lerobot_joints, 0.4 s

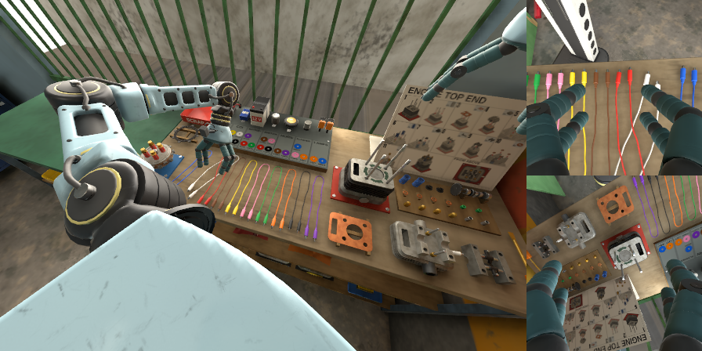R joints 126 -12 -127 22 -37 108 121, 548 -25 1228, 0 0 -100, 0 100 0, 112, tips 19 -66 131, 19 66 131, -19 66 131, -19 -66 131. L joints 106 89 -121 101 -71 108 125, 272 424 941, -57 -23 -78, -37 93 0, 61, tips 19 37 131, 19 -39 132, -19 -39 132, -19 40 132. Torso joints 708. Base. Head 43 54. Camera 108 52 1398, 43 40 -81, 68 -74 0
{"right_j1.pos": 125.7, "right_j2.pos": -11.9, "right_j3.pos": -126.7, "right_j4.pos": 22.4, "right_j5.pos": -37.5, "right_j6.pos": 107.7, "right_j7.pos": 120.9, "right_grip.pos": 100, "right_thumb_x.pos": 18.6, "right_thumb_y.pos": -65.9, "right_thumb_z.pos": 131.2, "right_index_x.pos": 18.6, "right_index_y.pos": 65.7, "right_index_z.pos": 131.2, "right_middle_x.pos": -18.6, "right_middle_y.pos": 65.7, "right_middle_z.pos": 131.2, "right_ring_x.pos": -18.6, "right_ring_y.pos": -65.7, "right_ring_z.pos": 131.2, "left_j1.pos": 106.4, "left_j2.pos": 88.9, "left_j3.pos": -120.5, "left_j4.pos": 101.3, "left_j5.pos": -71.0, "left_j6.pos": 107.8, "left_j7.pos": 125.0, "left_grip.pos": 54, "left_thumb_x.pos": 18.6, "left_thumb_y.pos": 37.3, "left_thumb_z.pos": 131.5, "left_index_x.pos": 18.6, "left_index_y.pos": -39.5, "left_index_z.pos": 131.5, "left_middle_x.pos": -18.6, "left_middle_y.pos": -39.5, "left_middle_z.pos": 131.5, "left_ring_x.pos": -18.6, "left_ring_y.pos": 39.5, "left_ring_z.pos": 131.5, "t1.pos": 707.7, "forward.pos": 0.0, "left.pos": 0.0, "turn_left.pos": 0.0, "pan.pos": 42.6, "tilt.pos": 53.7}

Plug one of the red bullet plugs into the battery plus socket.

{"right_j1.pos": 125.7, "right_j2.pos": -11.8, "right_j3.pos": -126.7, "right_j4.pos": 22.5, "right_j5.pos": -37.5, "right_j6.pos": 107.7, "right_j7.pos": 121.0, "right_grip.pos": 100, "right_thumb_x.pos": 18.6, "right_thumb_y.pos": -65.8, "right_thumb_z.pos": 131.2, "right_index_x.pos": 18.6, "right_index_y.pos": 65.7, "right_index_z.pos": 131.2, "right_middle_x.pos": -18.6, "right_middle_y.pos": 65.7, "right_middle_z.pos": 131.2, "right_ring_x.pos": -18.6, "right_ring_y.pos": -65.7, "right_ring_z.pos": 131.2, "left_j1.pos": 95.9, "left_j2.pos": 85.5, "left_j3.pos": -127.1, "left_j4.pos": 93.8, "left_j5.pos": -66.5, "left_j6.pos": 108.5, "left_j7.pos": 116.5, "left_grip.pos": 21, "left_thumb_x.pos": 18.6, "left_thumb_y.pos": 16.9, "left_thumb_z.pos": 131.0, "left_index_x.pos": 18.6, "left_index_y.pos": -20.6, "left_index_z.pos": 131.1, "left_middle_x.pos": -18.6, "left_middle_y.pos": -20.6, "left_middle_z.pos": 131.1, "left_ring_x.pos": -18.6, "left_ring_y.pos": 20.5, "left_ring_z.pos": 131.1, "t1.pos": 707.8, "forward.pos": -0.1, "left.pos": 0.0, "turn_left.pos": 0.0, "pan.pos": 42.6, "tilt.pos": 53.7}
